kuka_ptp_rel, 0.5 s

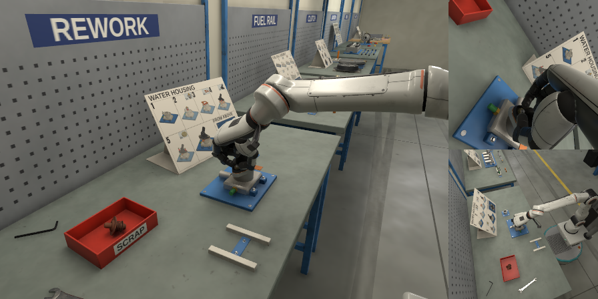R joints 3 7 93 -35 51 -12, 683 -101 977, -2 -35 -94, 100 -2 -1, 4, tips 23 48 154, 26 84 156, 9 62 97, -14 59 86, -31 57 78. Torso joints 327. Base. Camera 349 588 1396, 44 -79 -43, -88 -48 0

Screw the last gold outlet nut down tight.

PTP_REL {A1 0.06, A2 -0.32, A3 -1.16, A4 0.13, A5 1.60, A6 -1.31}
GRIP(6.0)
SET_index({index_x 0.0, index_y 0.9, index_z 0.0})
SET_middle({middle_x 0.1, middle_y 0.0, middle_z 1.4})
SET_ring({ring_x 0.3, ring_y -0.2, ring_z 1.2})
